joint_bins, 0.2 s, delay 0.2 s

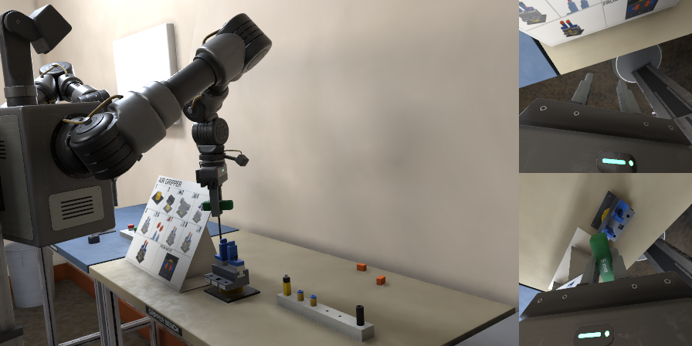R joints 124 17 -126 118 -53 17 -114, 462 -148 215, 0 0 -100, -86 -51 -1, 21. L joints 120 27 -110 139 -66 13 155, 370 183 227, 0 0 -100, -71 -70 0, 44. Torso joints 766. Base. Camera -523 -1140 500, 76 64 -14, 64 -77 -7

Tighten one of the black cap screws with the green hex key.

125 127 127 128 129 125 121 0 128 128 128 128 128 128 128 101 128 128 128 128
